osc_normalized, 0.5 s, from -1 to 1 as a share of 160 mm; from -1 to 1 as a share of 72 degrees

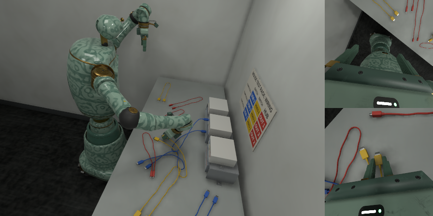R 421 -390 25, -32 39 -86, 78 62 -1, 20. L 333 105 393, 0 0 -100, 0 -100 0, 110. Base. Camera 215 -1102 793, 18 78 -60, 98 -18 7

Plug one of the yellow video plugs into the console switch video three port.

[0.221, 0.018, 0.503, 0.025, 0.011, -0.441, 1.00, 0.000, 0.000, 0.000, 0.000, 0.000, 0.000, -1.00, 0.000, 0.000, 0.000]
